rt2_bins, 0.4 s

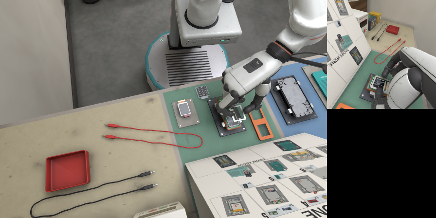R 633 -19 57, 41 3 -91, 13 -99 2, 19, tips 24 39 156, 24 94 157, 9 64 89, -14 61 79, -31 59 72. Camera 797 -280 605, -35 5 -94, 11 99 1

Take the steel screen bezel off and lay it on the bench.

0 82 176 127 129 130 131 248 127 123 130 127 133 130 128 128 128 128 128 128 128 128 128
